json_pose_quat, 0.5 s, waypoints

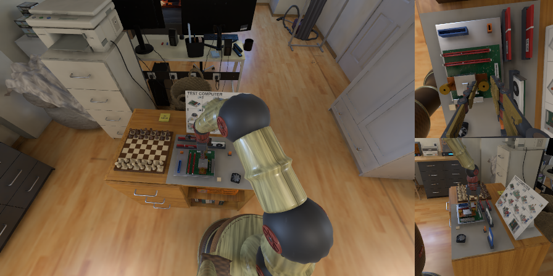R 493 315 91, 0 -1 -100, 100 6 0, 34. Camera 47 209 964, 54 10 -84, 18 -98 0
{"arm": {"position": [0.493, 0.315, 0.091], "rotation": [0.003, 0.685, 0.728, -0.001], "gripper": 0.034}}

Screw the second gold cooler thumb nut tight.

{"arm": {"position": [0.492, 0.313, 0.091], "rotation": [0.003, 0.181, 0.983, -0.001]}}
